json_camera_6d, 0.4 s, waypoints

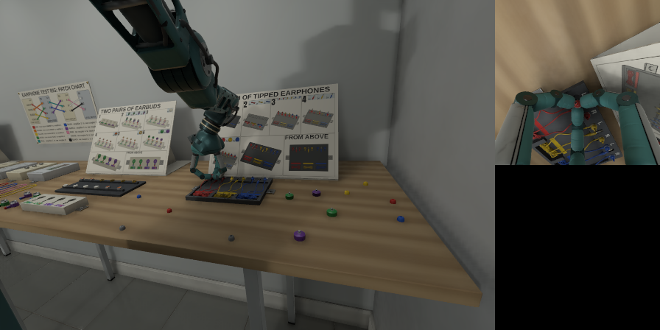R -108 44 709, 11 92 37, 96 -19 20, 8, tips 0 -13 136, 12 7 137, -9 5 135. Base. Camera 255, -10 -95 -30
{"arm": {"position": [-0.108, 0.044, 0.709], "rotation": [-0.253, -0.330, 0.909, 0.962, -0.189, 0.199], "gripper": 0.008, "thumb": [0.000, -0.013, 0.136], "index": [0.012, 0.007, 0.137], "middle": [-0.009, 0.005, 0.135]}, "base": [0.000, 0.000, 0.000]}

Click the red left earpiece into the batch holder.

{"arm": {"position": [-0.111, 0.046, 0.714], "rotation": [-0.391, -0.319, 0.863, 0.913, -0.250, 0.322], "gripper": 0.000, "thumb": [0.000, -0.011, 0.134], "index": [0.009, 0.005, 0.135], "middle": [-0.007, 0.004, 0.135]}, "base": [0.000, 0.000, 0.000]}
